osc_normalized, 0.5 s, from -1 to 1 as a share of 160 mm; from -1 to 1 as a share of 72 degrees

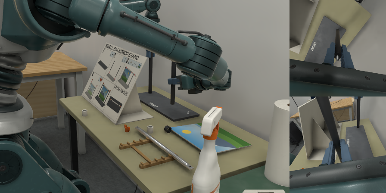R 506 23 149, -16 96 -25, 99 16 1, 15. L 588 317 186, 0 0 -100, 95 30 0, 15. Base. Camera -161 -911 465, 48 82 -31, 86 -50 2

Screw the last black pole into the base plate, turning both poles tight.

[0.000, 0.000, 0.000, 0.000, 0.000, 0.000, 1.00, 0.000, 0.003, 0.000, 0.004, 0.000, -0.002, 0.45, 0.000, 0.000, 0.000]
